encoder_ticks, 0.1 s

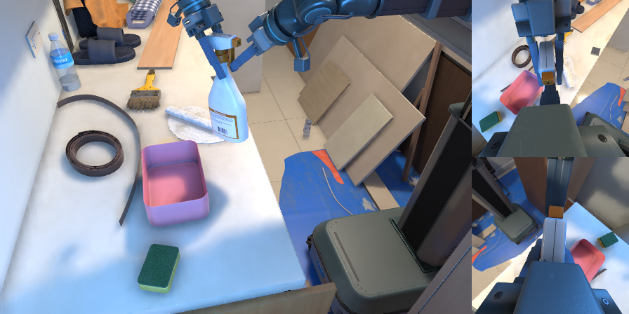R joints -6 170 170 29 -108 -119, 703 4 1206, -36 43 -83, 77 64 0, 33. L joints -2 55 73 35 -63 -57, 684 26 1231, 44 -53 -73, -77 -64 0, 0. Torso joints 913. Camera 826 724 1610, -14 -72 -68, -98 20 0
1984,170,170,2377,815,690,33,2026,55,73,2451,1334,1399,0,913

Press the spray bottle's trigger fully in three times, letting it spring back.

1977,168,168,2380,815,692,0,2018,58,76,2454,1342,1404,0,914
